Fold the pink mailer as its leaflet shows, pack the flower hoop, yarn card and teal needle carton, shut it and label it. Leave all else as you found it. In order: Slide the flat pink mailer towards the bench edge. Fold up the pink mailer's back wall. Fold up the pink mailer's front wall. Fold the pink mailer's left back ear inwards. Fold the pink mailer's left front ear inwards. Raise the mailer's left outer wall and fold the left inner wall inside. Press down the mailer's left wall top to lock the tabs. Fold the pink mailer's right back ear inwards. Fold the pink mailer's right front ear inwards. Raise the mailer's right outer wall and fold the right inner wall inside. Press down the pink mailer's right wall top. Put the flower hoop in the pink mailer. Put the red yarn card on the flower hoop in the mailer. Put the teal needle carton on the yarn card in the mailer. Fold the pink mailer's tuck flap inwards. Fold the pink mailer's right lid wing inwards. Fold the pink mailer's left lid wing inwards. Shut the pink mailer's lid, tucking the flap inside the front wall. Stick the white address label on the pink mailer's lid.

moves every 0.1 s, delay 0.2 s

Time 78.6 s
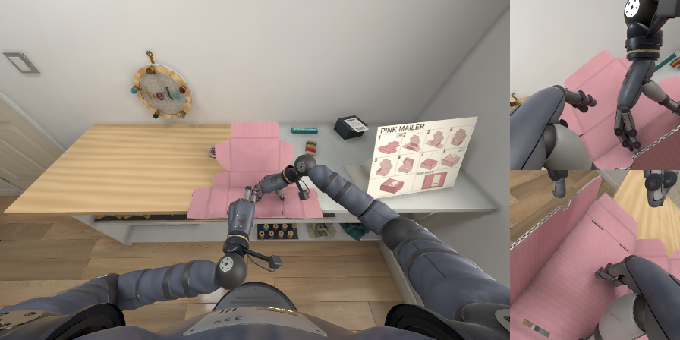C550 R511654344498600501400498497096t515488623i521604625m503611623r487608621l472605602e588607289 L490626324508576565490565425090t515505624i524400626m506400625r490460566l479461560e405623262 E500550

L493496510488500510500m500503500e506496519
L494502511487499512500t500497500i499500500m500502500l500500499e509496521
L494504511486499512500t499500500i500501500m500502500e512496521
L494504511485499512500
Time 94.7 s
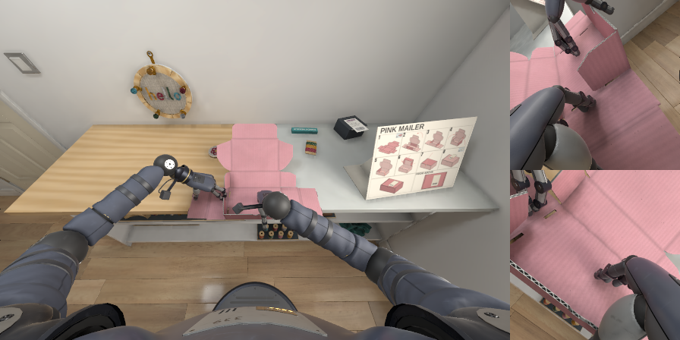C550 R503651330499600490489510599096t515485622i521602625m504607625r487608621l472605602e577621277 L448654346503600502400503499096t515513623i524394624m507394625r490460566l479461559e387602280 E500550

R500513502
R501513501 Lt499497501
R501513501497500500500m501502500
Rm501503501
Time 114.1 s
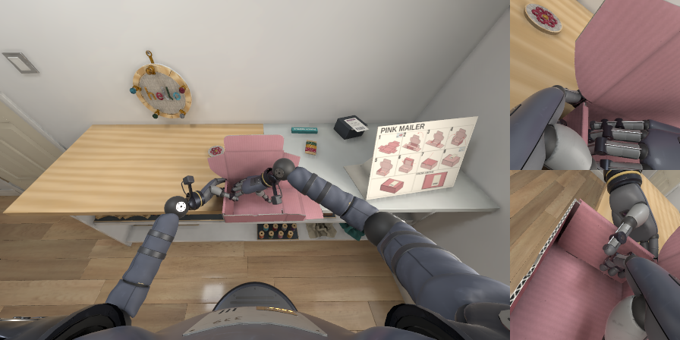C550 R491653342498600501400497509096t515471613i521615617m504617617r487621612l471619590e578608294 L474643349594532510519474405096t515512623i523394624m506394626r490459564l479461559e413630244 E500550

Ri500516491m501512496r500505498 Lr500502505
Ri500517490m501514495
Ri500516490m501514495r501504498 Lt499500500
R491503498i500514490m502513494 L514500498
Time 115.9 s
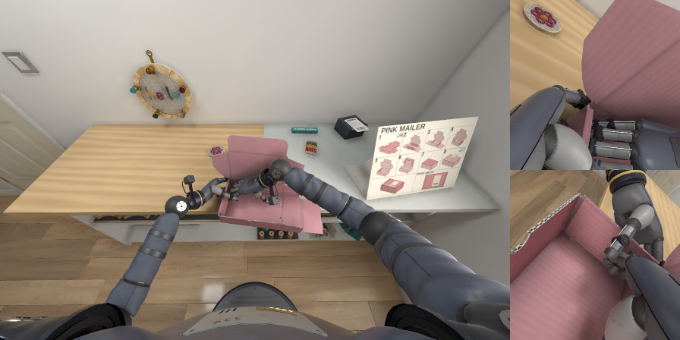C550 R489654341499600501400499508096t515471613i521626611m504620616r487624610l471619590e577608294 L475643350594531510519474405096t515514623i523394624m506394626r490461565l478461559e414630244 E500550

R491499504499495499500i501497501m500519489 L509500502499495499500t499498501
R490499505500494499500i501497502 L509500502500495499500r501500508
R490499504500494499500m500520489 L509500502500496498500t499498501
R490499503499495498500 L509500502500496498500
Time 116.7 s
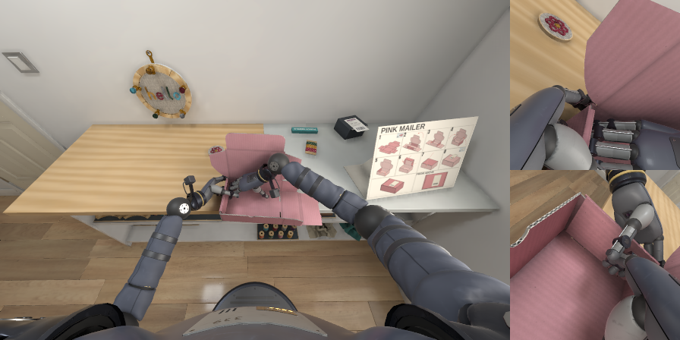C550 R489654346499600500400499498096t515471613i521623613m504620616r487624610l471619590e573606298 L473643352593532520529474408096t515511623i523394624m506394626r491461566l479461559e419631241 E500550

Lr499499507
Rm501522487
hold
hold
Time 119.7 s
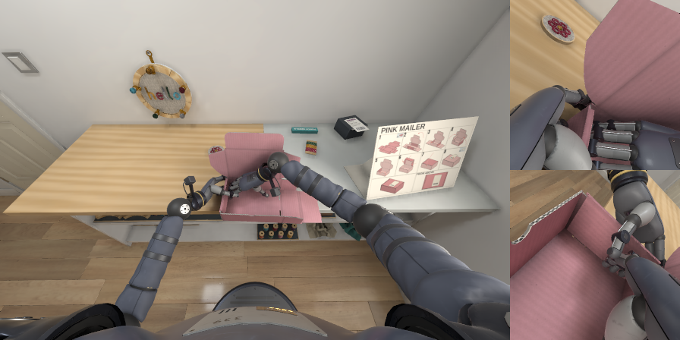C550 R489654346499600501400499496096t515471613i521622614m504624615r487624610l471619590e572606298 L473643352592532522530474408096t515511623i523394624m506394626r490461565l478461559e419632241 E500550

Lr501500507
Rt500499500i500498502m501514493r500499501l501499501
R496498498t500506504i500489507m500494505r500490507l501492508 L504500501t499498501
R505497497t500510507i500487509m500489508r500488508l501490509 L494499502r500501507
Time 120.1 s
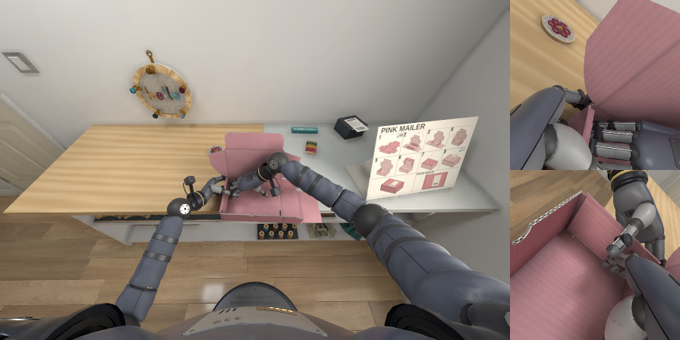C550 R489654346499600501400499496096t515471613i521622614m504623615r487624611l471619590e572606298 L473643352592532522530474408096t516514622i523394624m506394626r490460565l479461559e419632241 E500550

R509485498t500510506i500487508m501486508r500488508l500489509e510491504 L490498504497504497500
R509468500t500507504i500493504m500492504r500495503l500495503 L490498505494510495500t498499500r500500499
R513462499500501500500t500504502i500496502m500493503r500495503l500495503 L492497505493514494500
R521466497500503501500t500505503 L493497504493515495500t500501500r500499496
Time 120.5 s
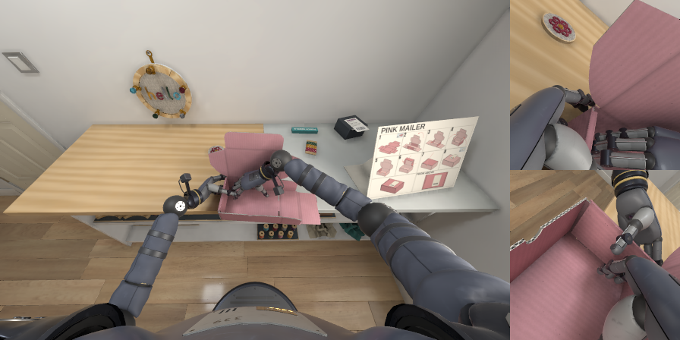C550 R492645345499600501400499495096t515482620i521607624m504611623r487611620l472607601e576603299 L470643353596527510519466408096t514511623i523394624m506394626r490461571l479461559e413629246 E500550

R534473496499505502500t500502500i500496501m500498500 L493496503494514496500r500499496
R545480495499506504500t500498498i501500500m500499500 L492495503494512497500
R550484494500507504500t500502501i500501500 L486493497497509503500
R550485493500508504500 L478492487502504511500
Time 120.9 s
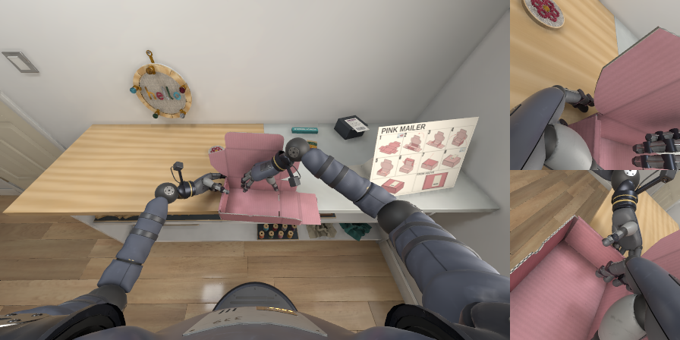C550 R509634343495600501400495503096t515484620i521605624m504607624r487608621l473602604e590599294 L466640354597522488499457410096t515513623i523394624m506394626r490460567l479461559e406625257 E500550

R549489493500507504500 L478491473507503513500
R549496495500505504500 L484490459510506512500
R548508497500503503500 L491491465511509510500
R547519500500501502500 L496494481512510507500
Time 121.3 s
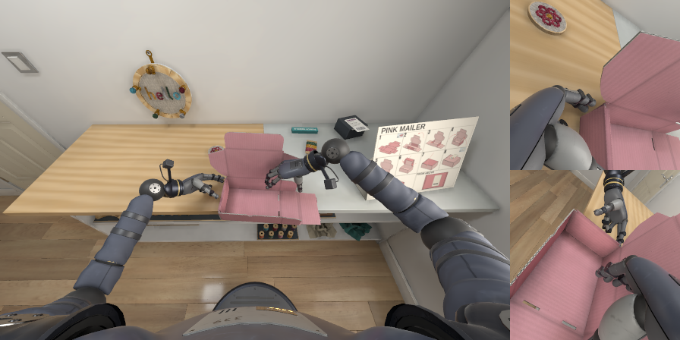C550 R528630341489599502401489512096t515486623i521606624m504607624r487608621l473602604e608595281 L458638343591539486500466406096t515512623i523394624m506394626r491460566l479461559e396621249 E500550

R547524502 L500496494512511505500
R546525501499500501500 L500497500512511504500
R532517500500500501500 L500496501512512504500
R513507500 L501496499513512504500
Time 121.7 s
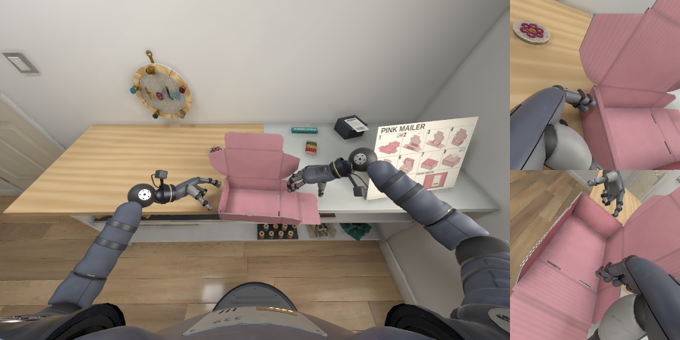C550 R550641341486599502402486513096t515487623i521605624m504607624r487608621l473602604e615594271 L457636337583552479485485402096t515512623i523394624m506394626r491460566l479461559e392619246 E500550

R502501500 L501496499513511504500
L500497500512511504500
L501497501512512504500
L501497500512512504500
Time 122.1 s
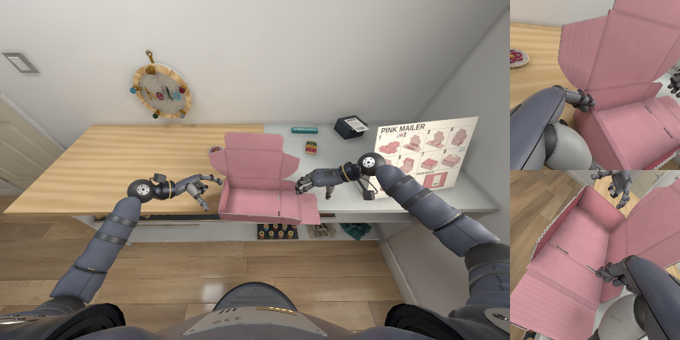C550 R552641341486599502402486513096t515487623i521605624m504607624r487608621l473602604e616594270 L457634337575561476468502405096t515512623i523394624m506394626r491460566l479461559e392618249 E500550

L501496500513511504500
L501496499513511504500
L501496499512512504500
L501497500512512504500
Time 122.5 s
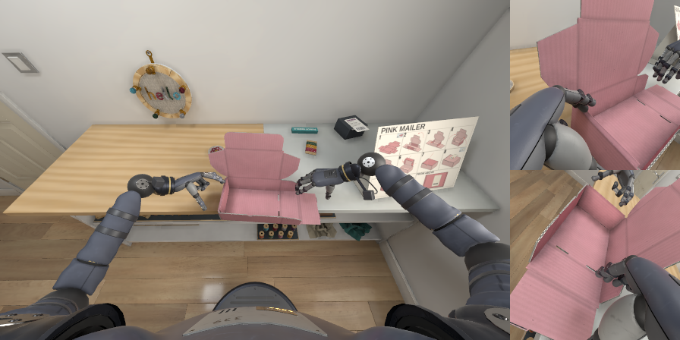C550 R552641341486599502402486513096t515487623i521605624m504607624r487608621l473602604e616594270 L457633337567571476451518415096t515512623i523394624m506394626r491460566l479461559e392617253 E500550

L501496500512511503500
L501496499512511504500
L501496499513511504500
L501496499513512504500
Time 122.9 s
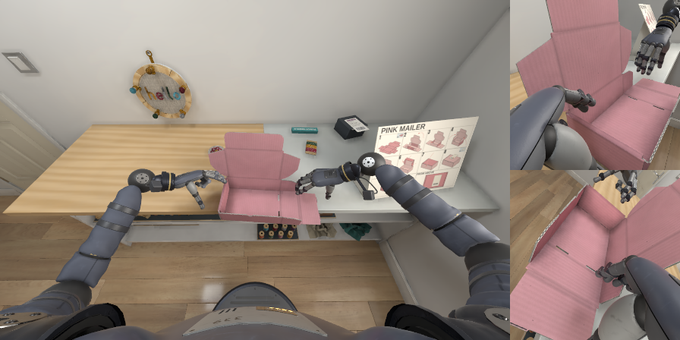C550 R552641341486599502402486513096t515487623i521605624m504607624r487608621l473602604e616594270 L457632337558579479435529429096t515512623i523394624m506394626r491460566l479461559e392616256 E500550

L501497499512512504500
L501497499512511504500
L501497499512511504500
L501496499513512504500
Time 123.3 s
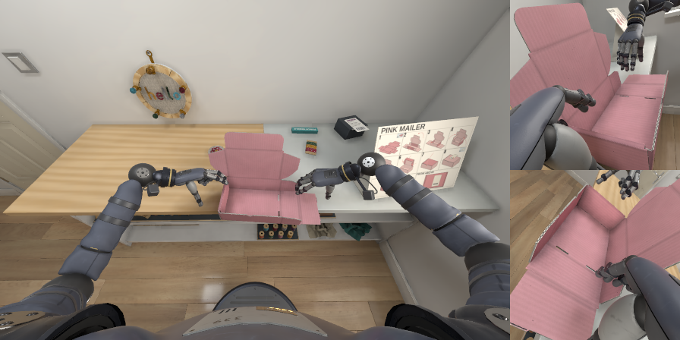C550 R552641341486599502402486513096t515487623i521605624m504607624r487608621l473602604e616594270 L457631337550586486422536449096t515512623i523394624m506394626r491460566l479461559e392615259 E500550

L501497499513511504500
L501497498512511504500
L501497498512512504500
L501497498512512504500
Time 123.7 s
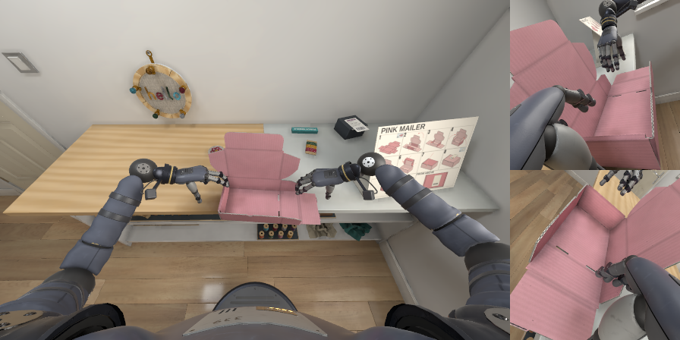C550 R552641341486599502402486513096t515487623i521605624m504607624r487608621l473602604e616594270 L458629337542591495413539471096t515512623i523394624m506394626r491460566l479461559e391614262 E500550

L501498498511510505500
L503499498509508507500
L507502497504505511500
L511504497500501515500
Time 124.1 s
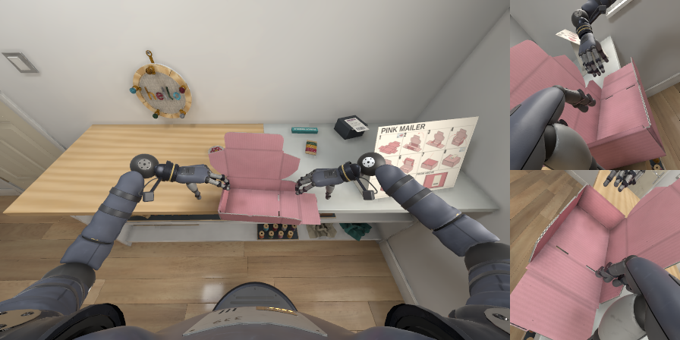C550 R552641341486599502402486513096t515487623i521605624m504607624r487608621l473602604e616594270 L458629336533594503406533490096t515512623i523394624m506394626r491460566l479461559e391613265 E500550

L512505496498499517500
L512506496498498517500
L510512497499498514500
L508521497499499511500
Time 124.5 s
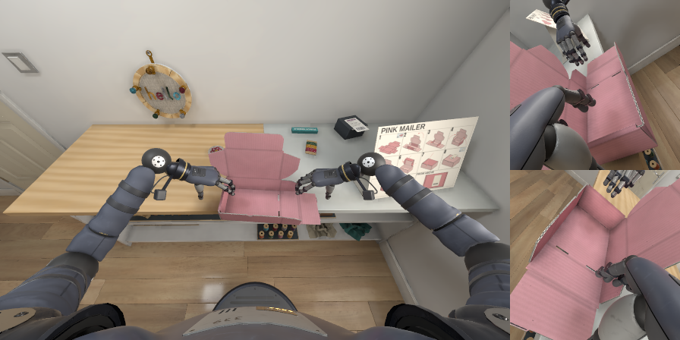C550 R552641341486599502402486513096t515487623i521605624m504607624r487608621l473602604e616594270 L462632334508600501401508488096t515512623i523394624m506394626r491460566l479461559e392610272 E500550

L505518498499499506500
L502507499500500502500
L500501500
L500500500500500500500
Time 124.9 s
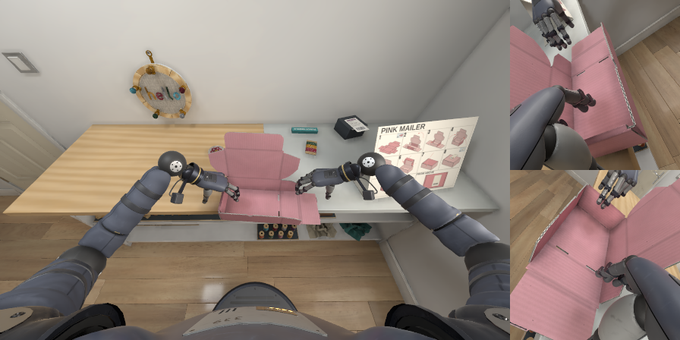C550 R552641341486599502402486513096t515487623i521605624m504607624r487608621l473602604e616594270 L464638334500600500401500487096t515512623i523394624m506394626r491460566l479461559e394611273 E500550

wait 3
R499499499 L499499499
hold
L500499499
hold
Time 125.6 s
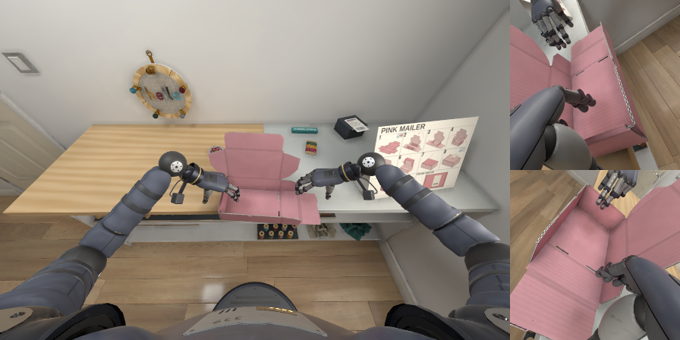C550 R552641341486599502402486513096t515487623i521605624m504607624r487608621l473602604e616594270 L464638333500600500401500487096t515512623i523394624m506394626r491460566l479461559e394611273 E500550

hold
L498508501500501500500
L496516501
L497517501500501500500
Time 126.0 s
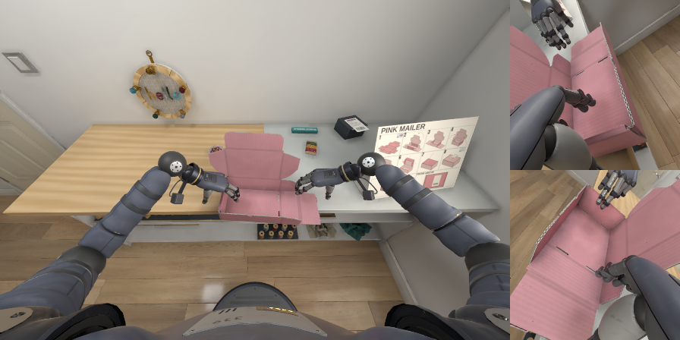C550 R552641341486599502402486513096t515487623i521605624m504607624r487608621l473602604e616594270 L464639334500600500401500487096t515512623i523394624m506394626r491460566l479461559e394611273 E500550

L497515501500501500500
L499512500500501500500
L500509500
R500500500 L499511499r499500501
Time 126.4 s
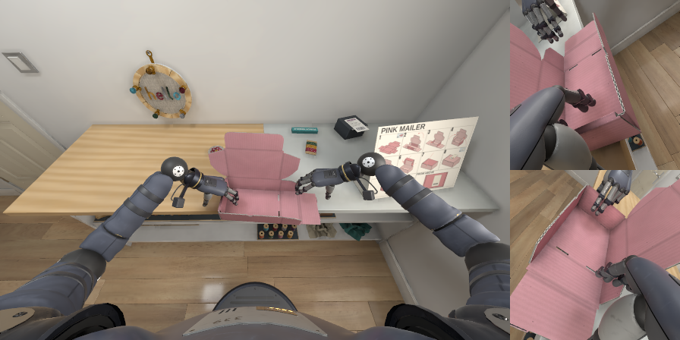C550 R552641341486599502402486513096t515487623i521605624m504607624r487608621l473602604e616594270 L463645334500600500401500489096t515512623i523394624m506394626r491460565l479461559e394612271 E500550

L499515499
L498518499r499499502
L498520498r500499503
L497520498
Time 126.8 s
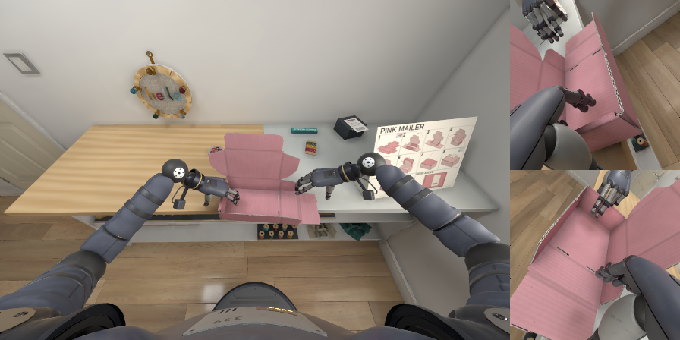C550 R551641342486599503402486513096t515487623i521605624m504607624r487608621l473602604e616594271 L463646335502600503401502489096t515512623i523394624m506394626r490460563l479461559e394613271 E500550

L496520498
L496520498
Lr500499505
hold
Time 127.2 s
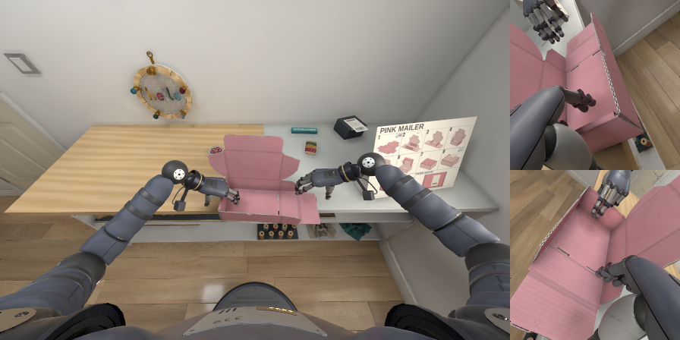C550 R551641342486599503402486513096t515487623i521605624m504607624r487608621l473602604e616594271 L463646336502600505401503489096t515512623i523394624m506394626r490460562l479461559e394613271 E500550

L496519498r500499506
L496511498
L496501498r499499507
L498489499r499500507
L500476499e502496510
L501467499r500501500
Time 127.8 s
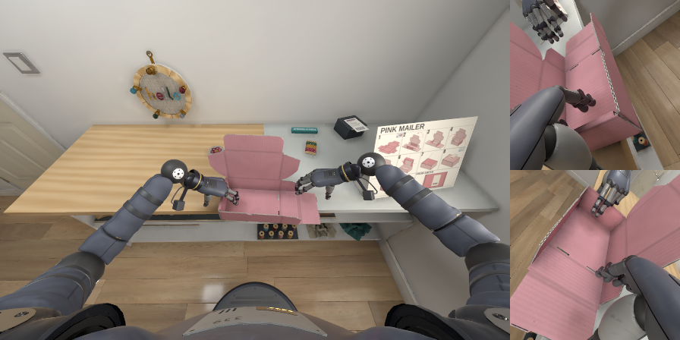C550 R552641341486599502402486513096t515487623i521605624m504607624r487608621l473602604e617593269 L462644334500600501401501489096t515512623i523394624m506394626r490459569l479461559e394612271 E500550

L501469499r501501497
L499482500
L499494500r500500498
Lr500500498
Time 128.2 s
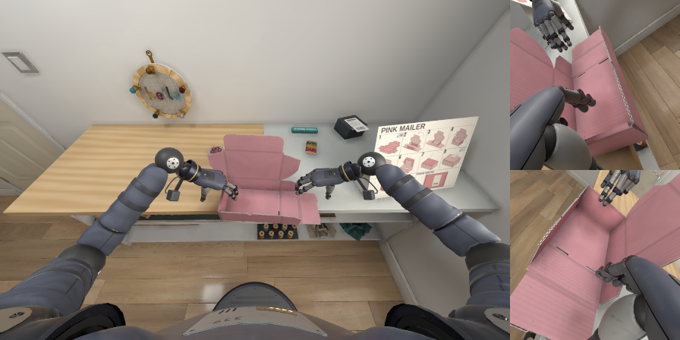C550 R552641341486599502402486513096t515487623i521605624m504607624r487608621l473602604e616593270 L462633334500600500401500489096t515512623i523394624m506394626r490460568l479461559e393610275 E500550

hold
hold
Lt500503499i500495499m500498499r500500501
Lt499511495i499487494m499491495r499498513l501501507
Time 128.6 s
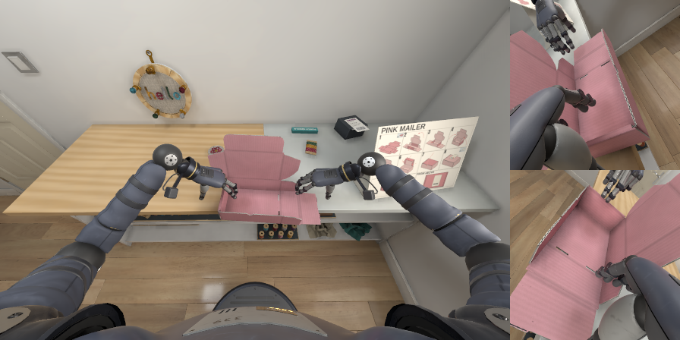C550 R552641341486599502402486513096t515487623i521605624m504607624r487608621l473602604e616593270 L462632334500600500401500489096t515512623i523394624m506394626r490460566l479461559e394610275 E500550

Lt499518490i498482489m498485491r496476541l499495528
Lt503520486i498482487m498484489r494436545l494461545
Lt503514488i498488490m499485488r496419525l489422523
Li499493493m499489491r499438501l491424499
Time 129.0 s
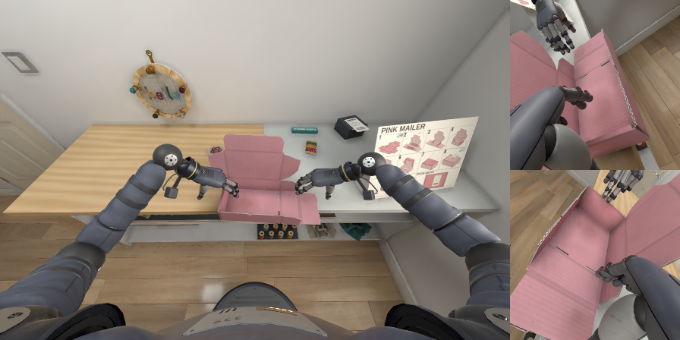C550 R552641341486599502402486513096t515487623i521605624m504607624r487608621l473602604e616593270 L462632334500600500401500489096t515529614i522377614m505380617r487439607l477455589e394610275 E500550

Lt497502496r503472492l499450479
Lt498501499r502486493l501483485
Ll501494493
Ri501501499r500498500
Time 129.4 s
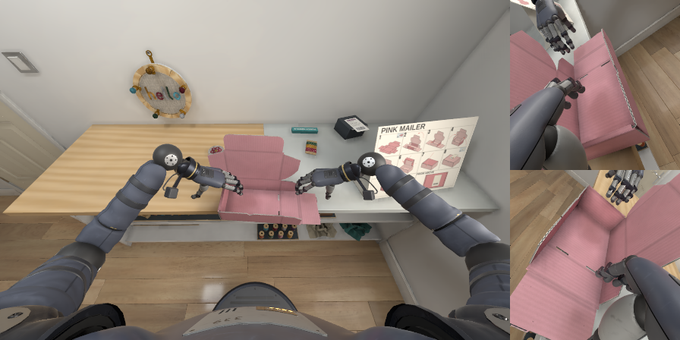C550 R552641341486599502402486513096t515487623i521605624m504607624r487608621l473602604e616593270 L462632334500600500401500489096t516536606i521371608m504370609r487377609l469379588e394610275 E500550

Ri502501500m501500501r500480501l500495502
Rt500501501m502500501r501448488l502466504
Ri502502499r502437458l506441483
Rm502499500r503456449l506447459
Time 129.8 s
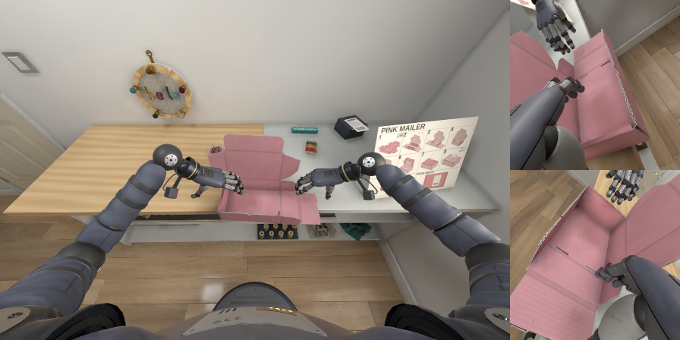C550 R552641341486599502402486513096t515487623i522604625m504607625r487595622l473597606e616593270 L462632334500600500401500489096t515536607i521370607m504369608r487370605l469375584e394610275 E500550

Rr501484462l503473456
Ri501503499
Rr500500497
Rt500508501i501498500m500496500r500501495l501501494 L503500501t500496503i500505504m500505504r501504503l501503504
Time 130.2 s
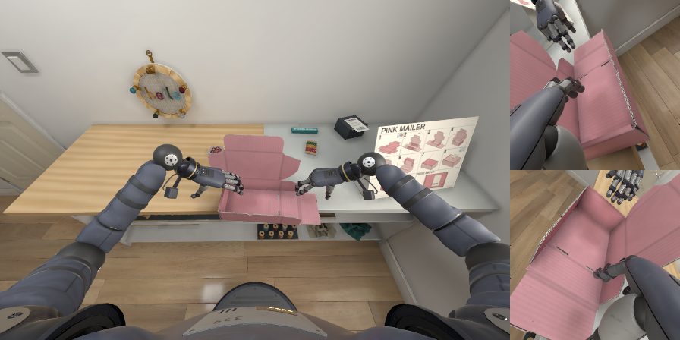C550 R552641341486599502402486513096t515488623i523602625m507606625r490539571l478538565e616593270 L462632334500600500401500489096t515536607i521370607m504369608r487370605l469375584e394610275 E500550

R501500501t500509501i500491500m500488500 L518498503500503500500t500489509i500513510m500513510r501511510l502509510
R501501502t500508501 L534496505500507500500t500488509i500512510m500513510r500511509
R502502503t500505500i500498499m500495500 L542495506500508500500t500490507i500512509m500512509r500512509l502509509
R502502503t500501500e500498502 L543495507500508500500t500494504i500512508m500512508r500513508l501510508
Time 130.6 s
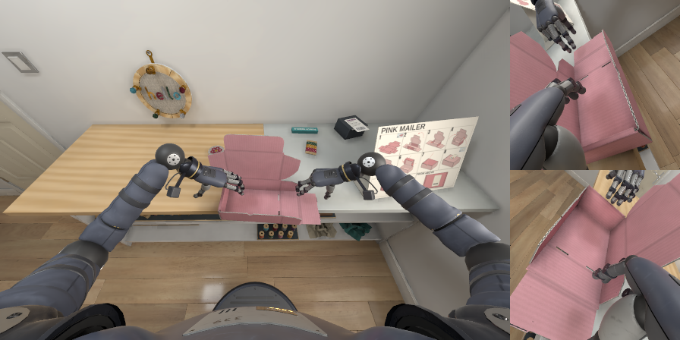C550 R552641342487599502402486513086t515496624i524596627m507598625r490540566l479539560e617594270 L468632335500600500400500492096t515530612i521378614m504377615r488376611l471381590e399610281 E500550

R501501503500500501500t500507501i500499500m500497500e500498502 L542495507500507500500t500496502i500513507m500512506r500512507l500511508
R501501502t500501500i500498500m500499500 L538496505501507500500t500496502i500515505m500513504r500512504l500510507
R501501502m500499500 L522504503t500495503i500513503m500513502r500512502l500509506
R501501503500501500500 L505512501500501500500t500493504m500506500r500506501l501507504
